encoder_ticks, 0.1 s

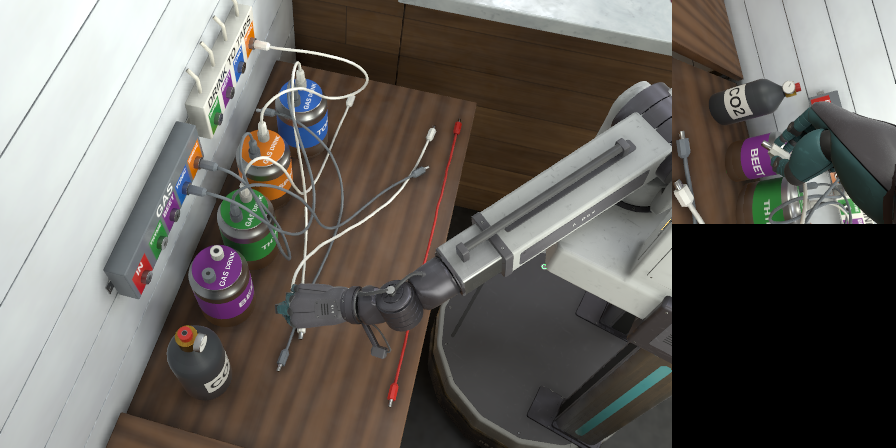R joints -62 76 59 -69 -41 47, 478 523 954, 62 -15 -77, 60 72 34, 11, tips 15 33 122, 23 59 122, 5 59 123, -8 28 65, -17 31 56. Torso joints 709. Base. Camera 150 905 2155, 26 -42 -87, -85 -53 0
1344,2914,59,1267,1586,2582,11,15,33,122,23,59,122,5,59,123,-8,28,65,-17,31,56,709,0,0,2048

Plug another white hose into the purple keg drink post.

1368,2938,87,1176,1574,2476,0,17,56,112,22,49,119,5,47,117,-8,29,63,-16,31,57,709,0,0,2048
